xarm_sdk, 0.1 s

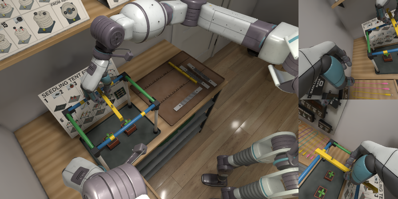R 745 -126 392, -8 -7 -99, 70 71 -11, 7, tips 21 44 153, 32 73 154, 6 71 154. L 697 200 437, 0 0 -100, -94 34 0, 36, tips 21 -30 154, 34 -86 155, 9 -86 154. Base. Camera 532 303 1003, 4 -57 -82, -100 -6 -1
right.set_servo_cartesian([744.9, -126.2, 392.0, -173.8, -0.7, 135.5])
right.set_gripper_position(54)
right.move_thumb(20.7, 44.5, 153.0)
right.move_index(32.3, 73.4, 154.1)
right.move_middle(5.8, 71.4, 154.2)
left.set_servo_cartesian([697.4, 199.9, 437.3, -179.9, 0.3, -109.9])
left.set_gripper_position(257)
left.move_thumb(21.2, -29.7, 153.6)
left.move_index(33.6, -86.0, 154.6)
left.move_middle(9.2, -86.1, 154.4)
base.move(0.0, 0.0, 0.0)

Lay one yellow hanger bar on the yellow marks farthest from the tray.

right.set_servo_cartesian([774.7, -88.0, 370.1, -174.9, -0.4, 135.5])
right.set_gripper_position(0)
right.move_thumb(23.3, 78.7, 138.6)
right.move_index(30.2, 55.3, 146.9)
right.move_middle(7.1, 53.1, 144.7)
left.set_servo_cartesian([697.6, 199.9, 437.3, -179.9, 0.2, -109.9])
left.set_gripper_position(255)
left.move_thumb(21.2, -29.1, 153.6)
left.move_index(33.7, -86.6, 154.6)
left.move_middle(8.5, -86.3, 154.3)
base.move(0.0, 0.1, 0.0)
